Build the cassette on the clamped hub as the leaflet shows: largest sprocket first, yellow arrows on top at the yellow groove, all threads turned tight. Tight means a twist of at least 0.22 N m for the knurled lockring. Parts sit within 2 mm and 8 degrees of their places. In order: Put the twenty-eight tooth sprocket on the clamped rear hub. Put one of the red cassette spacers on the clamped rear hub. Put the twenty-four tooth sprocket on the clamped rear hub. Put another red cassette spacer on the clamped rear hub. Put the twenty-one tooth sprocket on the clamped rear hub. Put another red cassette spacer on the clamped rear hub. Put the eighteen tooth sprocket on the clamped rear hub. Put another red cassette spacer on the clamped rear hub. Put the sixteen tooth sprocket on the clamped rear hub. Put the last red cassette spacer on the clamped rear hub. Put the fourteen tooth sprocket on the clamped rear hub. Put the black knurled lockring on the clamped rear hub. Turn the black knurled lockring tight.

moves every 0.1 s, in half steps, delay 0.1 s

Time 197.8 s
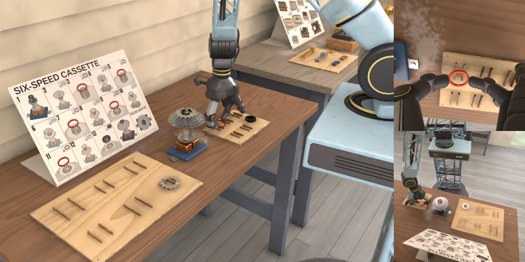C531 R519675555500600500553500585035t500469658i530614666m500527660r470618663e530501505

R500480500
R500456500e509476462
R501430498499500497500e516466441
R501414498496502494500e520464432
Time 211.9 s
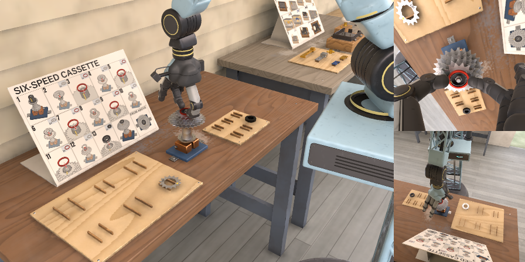C531 R490647522502600504452498588034t500469658i530613666m500526660r470613666e543485474

R500502500498500504500
R500502500
hold
hold
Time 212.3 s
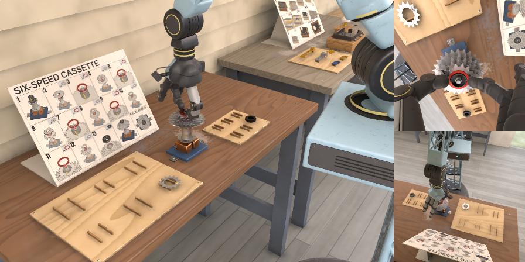C531 R490647522500600503452498587034t500469658i530613666m500526660r470613666e544485475

hold
Rt500501500m500498499
Rm500499500
Rt500499500m500501500
hold
Rt500498500m500502500
Rt500498500m500502500
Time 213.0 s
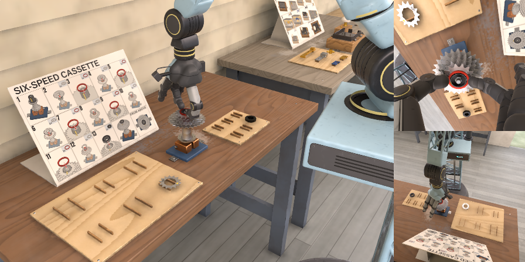C531 R490647522500600503452498588036t500468658i530613666m500527660r470613666e544485475

Rt500496500m500504500
Rt500493502i500504497m500506500r500504497
Rt500493502i500508494m500506500r500507494
Rt500494502i500509493r500508493
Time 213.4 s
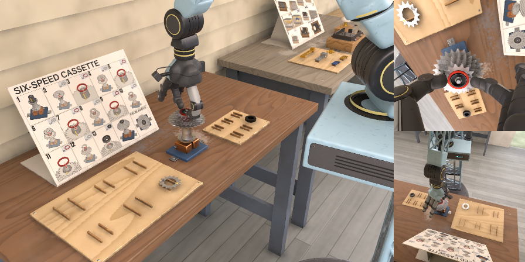C531 R490647522500600503452498588044t500465658i530614665m500532660r470615665e544485475

Rt500495502i500507494r500507494
Ri500505496r500505496
hold
R500500500
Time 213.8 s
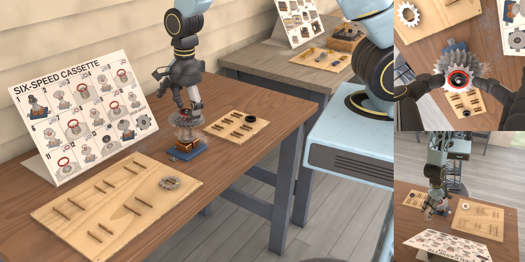C531 R490647522500600503452498588050t500461659i530624657m500534660r470624657e544485475

Rt500498502
Rt500499502
hold
Rt500500501
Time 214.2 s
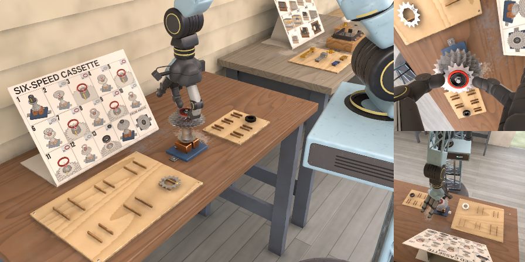C531 R490647522500600503452498587051t500461660i530624657m500535660r470624657e544485475

hold
Rt500500501
R500498500t500501500r500501500
R500490500
R500476500t500501500
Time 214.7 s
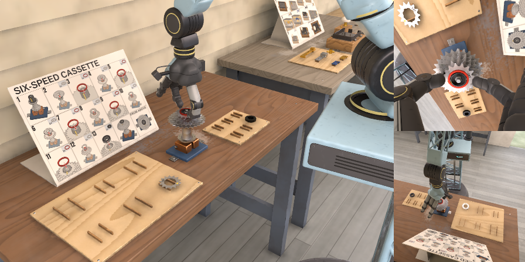C531 R490646522500600503452498587050t500461660i530624657m500535660r470625656e545484475

R502464501t500502498
R503458499
R500460500r500502498
R500474500
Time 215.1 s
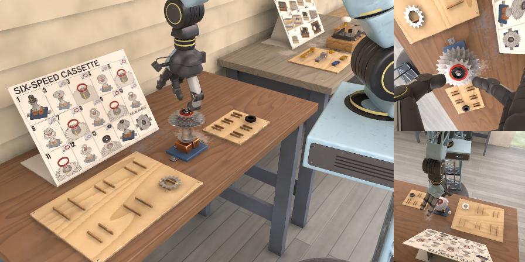C531 R491638522500600503452497587048t500463658i530624657m500535660r470623659e551481473

hold
hold
hold
hold
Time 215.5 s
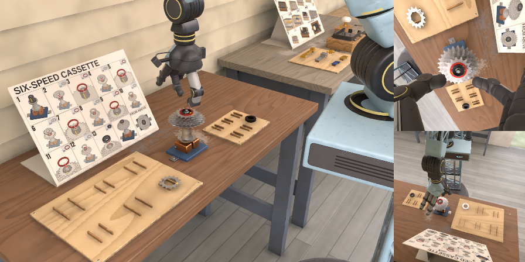C531 R490637522500600503452498588048t500463658i530624657m500535660r470623659e551480473

hold
Rt500494507m500507507
Rt500479516m500524516
Rt500462519m500543518
Rt500456512m500545510
hold
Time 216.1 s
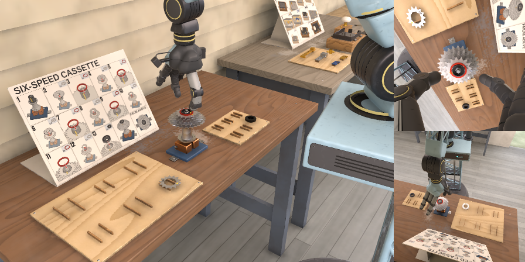C531 R490637522500600503452498587110t500436677i530624657m500569679r470623659e551480473

Rt500483499m500513499
Rt500490497
hold
R501498498t500498499m500498500r500502498
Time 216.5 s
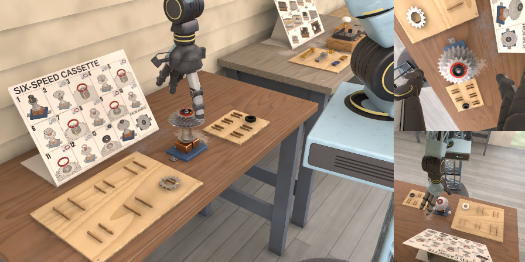C531 R490637522500600503452498587153t500411677i530624657m500590678r470623659e551480473

R499498488507498508500t500504500m500495500
R497498479515498516500t500508500m500492500
R497498468519496520500t500510500m500491500
R495498463519496522500t500510499m500490499
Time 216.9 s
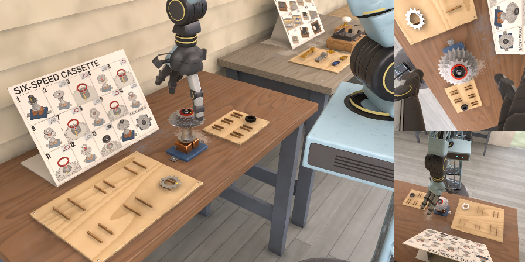C531 R490636520495600508451491587148t500413677i530624657m500585679r470622659e554479470

R494502460518494519500t500509499m500490499
R495502458516494518500t500507499m500490499
R495504458517494516500t500506500m500490500
R496506461518496515500t500506500m500489500
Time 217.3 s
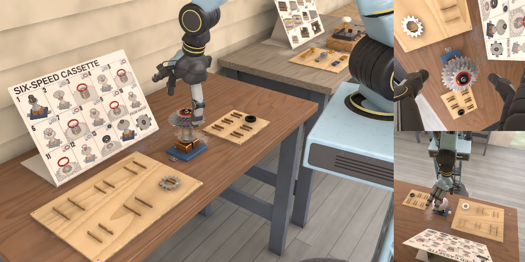C531 R488636511479595521451471582122t500425676i530624657m500570678r470622659e561476459

R494510460516496514500t500507500m500489500
R493516462514494513500t500508500m500489500
R494518464511494509500t500508500m500489501
R495520467509496509500t500508500m500488501
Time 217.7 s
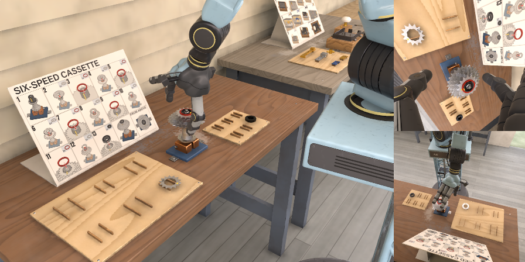C531 R487638504470591529451459577104t500432676i530624657m500558678r470622659e560478449

R493522466510496507500t500509500m500488500
R494526469508494506500t500509500m500490500
R494528471505494502500t500509500m500495500
R495528473504496500500t500509500m500497500
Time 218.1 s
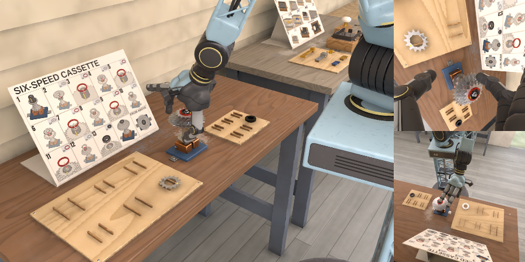C531 R485643497464587534450451572078t500442676i530624657m500543678r470622659e556484435

R495528473501496498500t500509500
R495528473499494497500t500510500
R495528478498494495500t500502500m500494499
R495530478497494492500t500510498i500497502m500481496r500499500
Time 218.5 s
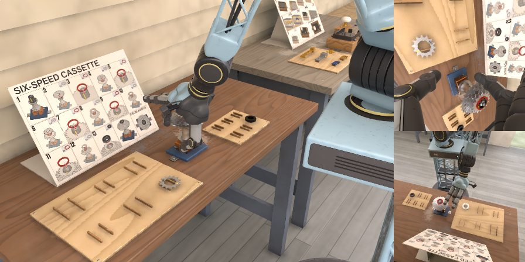C531 R484649491464587534447451569067t500452676i530624657m500542678r470622659e551488431

R494530475493494490500t500502500i500500499m500501500r500503497
R492528479492496490500t500503500i500501499m500502501
R494528480490496489500m500510502r500505496
R494528475489494486500t500501500r500505496
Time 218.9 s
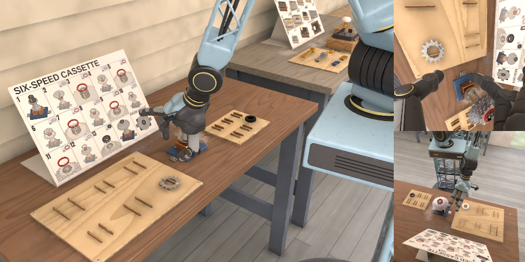C531 R483655487468590530442456569058t500456676i530623658m500536678r470620661e547489434

R495528478488494483500
R493528481486494483500
R494530480484494482500
R491528481482494481500
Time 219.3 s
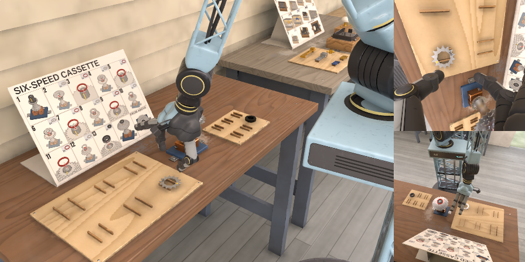C531 R482662481479596521435471570062t500456676i530624657m500541678r470623658e539491446

R493526481481494480500
R494522484481494480500
R493516490479496479500
R494510493481498480500e475514583
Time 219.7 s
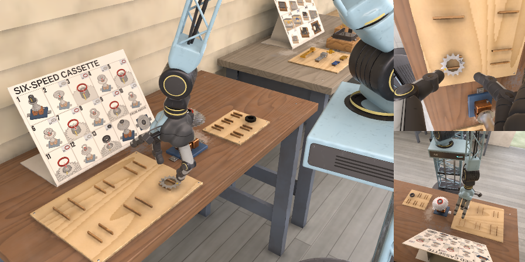C531 R481667478491599509429487569062t500456676i530624657m500541678r470623658e534493457

R496506498486498487500e485508557
R500502500
hold
hold
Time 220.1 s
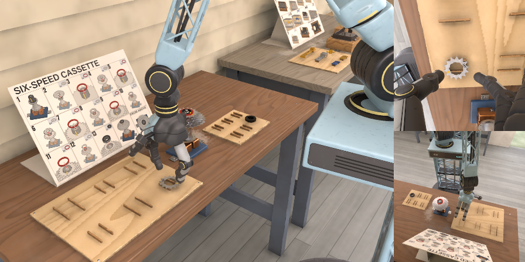C531 R481669476500600500427500569062t500456676i530624657m500541678r470623658e530495468

R499504497
R498508490
R500514491
R499518497
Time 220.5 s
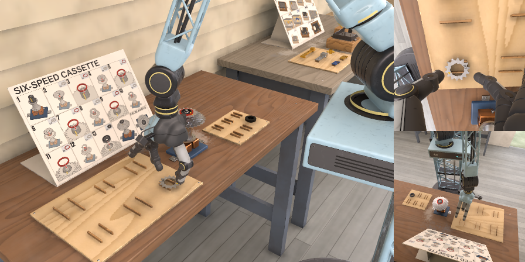C531 R480670475500600500428500569062t500456676i530624657m500541678r470623658e529496468

R500520500
R500518500
R500512500
hold
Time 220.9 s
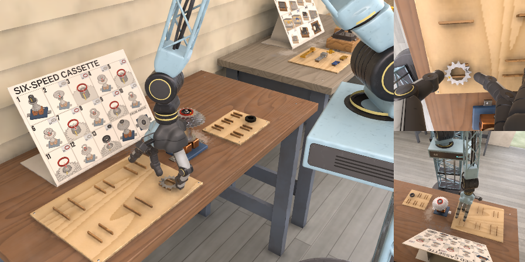C531 R480674475500600500428500569062t500456676i530624657m500541678r470623658e527498468

hold
Rt500502500m500498500
Rt500505500m500495500
Rm500495500
Rt500505500m500494500
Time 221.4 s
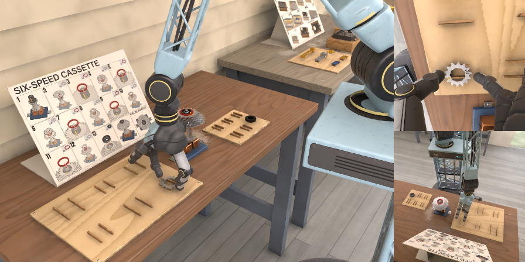C531 R480674475500600500428500569057t500459676i530624657m500538678r470623658e527498468

Rt500505500m500494500
Rt500505500m500494500
Rt500501500m500497499
Rt500504499i500497503m500492498r500499500
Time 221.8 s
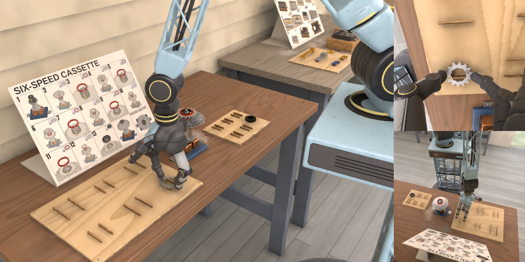C531 R480674475500600500428500569048t500462676i530624657m500534679r470623658e527498468

Ri500493506r500497502
Rt500506499m500492499r500496503
R502498501m500493498r500499501
Rt500506499i500495504m500492498r500501499
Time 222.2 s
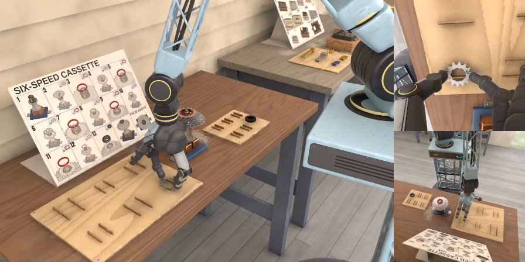C531 R480674475500600500428500569043t500464675i530619662m500530678r470616664e527498468

Rt500506499i500493505m500492498r500500499
R500498500t500506499i500493505m500492498r500498501
Rt500506499i500494504m500491498r500493505
R500496500t500507499i500493504m500490498r500492505
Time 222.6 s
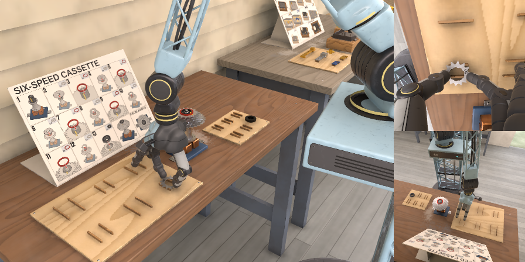C531 R480674475500600500428500569033t500469675i530612667m500525676r470614665e527498468

R500496500t500508498i500493504m500489497r500492505
R500494500i500492504r500492505
R500490500i500492504r500492505
R500486500i500492504r500492504
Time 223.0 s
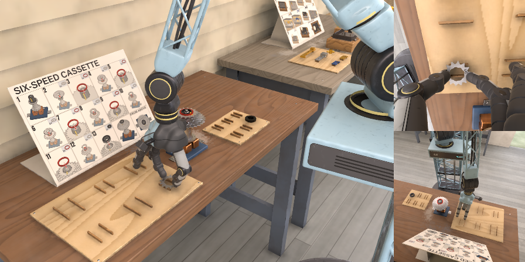C531 R480672475500600500428500569032t500469675i530603672m500524677r470604672e528497468

R502484501
R502490501
Ri500497501r500497501
hold
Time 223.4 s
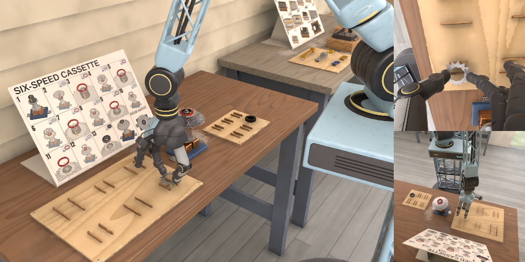C531 R480670475500600500428500569032t500469675i530597675m500524677r470597675e530495468

hold
R502482505
R504462515500502500500
R506444529500504500500
R510436542500506500500
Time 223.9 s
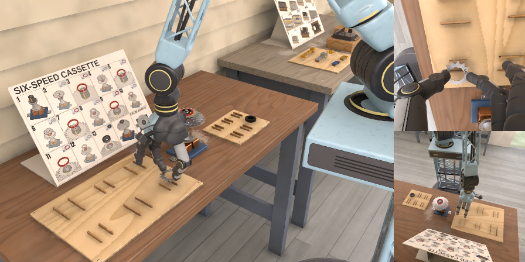C531 R481665477500600500428500570032t500469675i530594676m500524677r470595676e535491469

R510428555500510500500
R513424563501514498500
R512422565499516497500
R513426568499518497500
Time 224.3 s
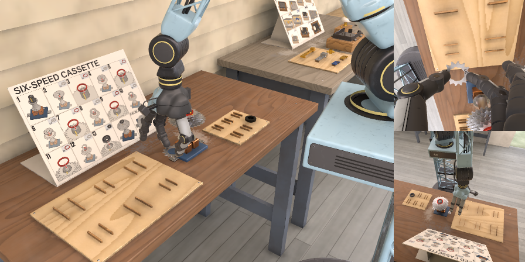C531 R483652487500600500433500574032t500469675i530594676m500524677r470595676e544485472

R512430574501516498500
R514438579501516498500
R516458584501516498500
R518482590501516498500
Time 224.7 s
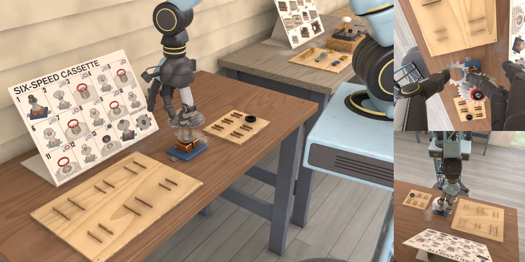C531 R486636504501600499444501583032t500469675i530594676m500524677r470595676e556478478

R514506581501512498500
R511520567501510498500
R510524546
R506520529
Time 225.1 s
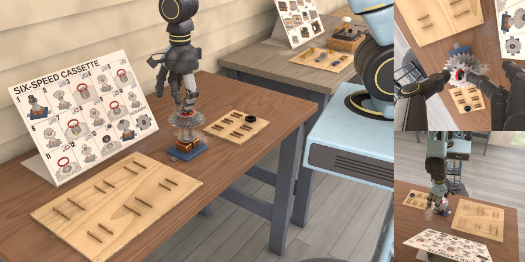C531 R489637520502600499451502587032t500469675i530594676m500524677r470595676e553480484

R502510514
hold
hold
hold
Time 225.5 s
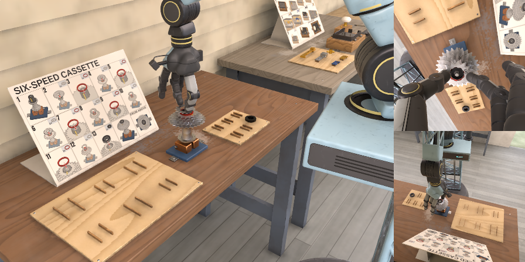C531 R489639523502600499451501587032t500469675i530594676m500524677r470595676e552481485

R500502500
R502506501
R502508501
R504506502
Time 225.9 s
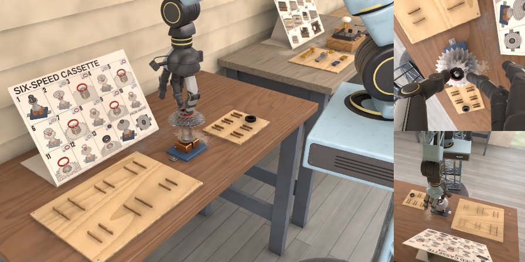C531 R490640523502600500451501587032t500469675i530594676m500524677r470595676e552481485

R504504502
R504504502
hold
R502502501
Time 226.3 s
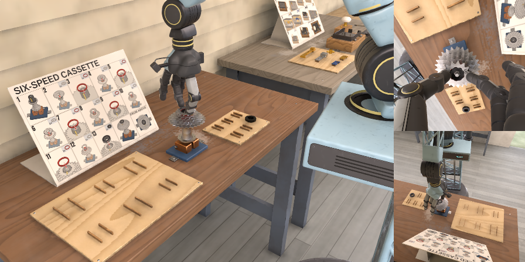C531 R490641523502600500451501587032t500469675i530594676m500524677r470595676e551481485

R502502501
hold
R501500503
R501500503499500502500
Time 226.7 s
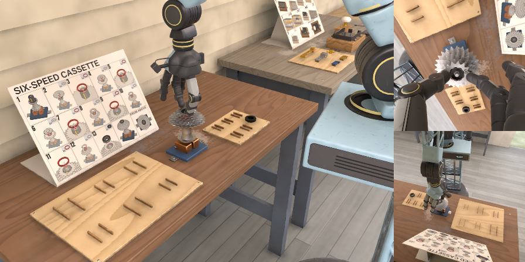C531 R490642523502600500451501587032t500469675i530594676m500524677r470595676e551481485

R502500501498500504500
R503500499496500505500
R502500501495500506500
R501502503497500507500
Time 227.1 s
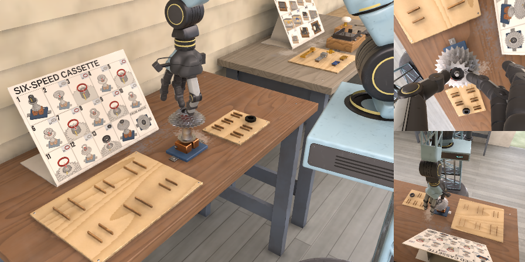C531 R491642523499600497451502587032t500469675i530594676m500524677r470595676e553481488

hold
hold
hold
hold
